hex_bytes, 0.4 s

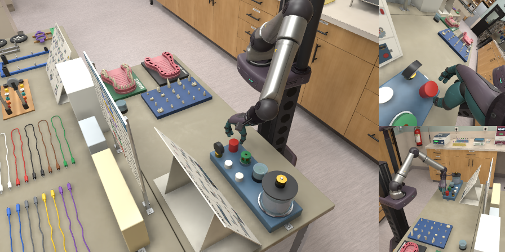R 149 840 842, 0 100 0, -63 0 78, 45, tips 15 16 124, 24 76 125, 6 77 125, -10 40 66, -21 39 60. Base. Camera 923, -3 67 74, 100 5 0

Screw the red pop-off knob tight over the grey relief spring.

8E96D17FF800800800864800800800800800800800800800800800800800800800800800800
